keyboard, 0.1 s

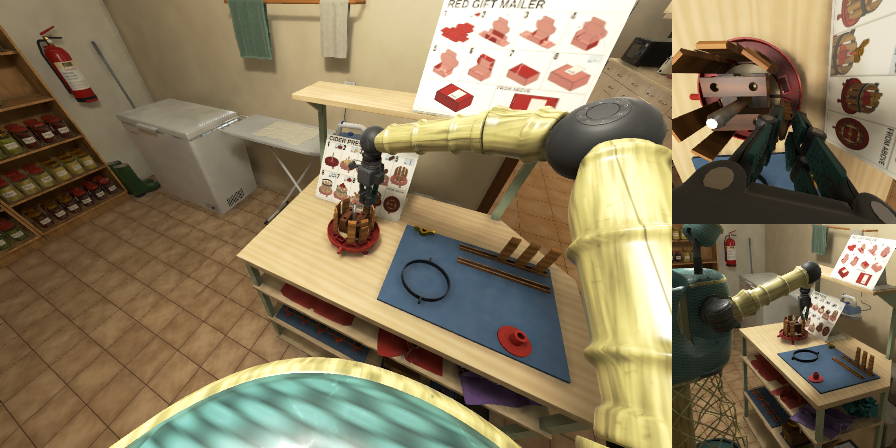R 119 545 696, 1 100 1, 72 -1 69, 15. Base. Camera 712, 0 70 72, 100 0 0

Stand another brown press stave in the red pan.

> d6 r9 s3
